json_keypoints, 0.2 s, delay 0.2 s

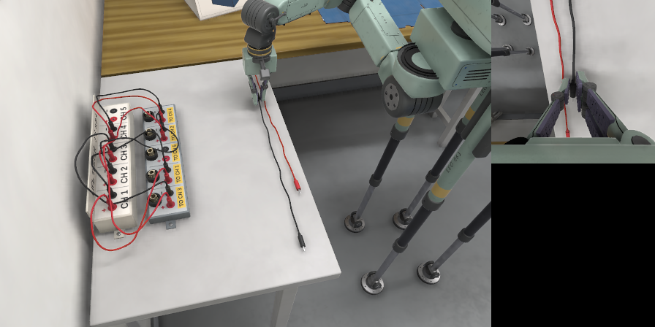R 595 -142 40, 0 3 -100, 100 4 0, 10. Base. Camera 728 667 772, -7 -61 -79, -99 12 0
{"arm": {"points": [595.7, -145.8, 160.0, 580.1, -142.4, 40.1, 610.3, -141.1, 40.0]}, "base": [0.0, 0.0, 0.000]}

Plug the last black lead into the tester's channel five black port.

{"arm": {"points": [629.7, -170.2, 233.4, 623.0, -140.0, 116.6, 649.9, -146.8, 116.6]}, "base": [-0.1, 0.1, 0.000]}
